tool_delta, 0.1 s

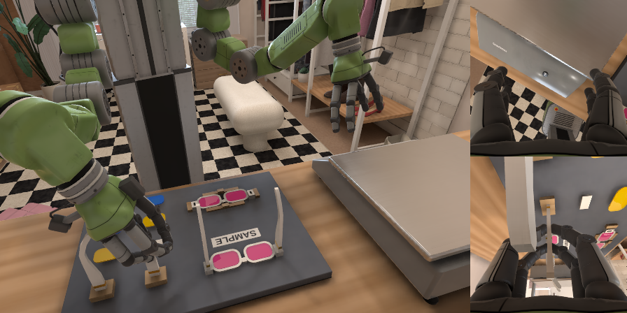R -145 370 304, 40 91 7, -17 0 98, 0, tips 18 -7 146, 18 9 146, -18 5 145, -18 -4 145. L 285 300 621, 26 93 -25, -72 1 -70, 126, tips 18 74 147, 18 -74 147, -18 -74 147, -18 74 147. Base. Camera 469, -2 55 84, 100 4 0

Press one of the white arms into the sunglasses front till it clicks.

Rt500531479i500457467m500462470r500539469 L500500500500500500500 B500500500
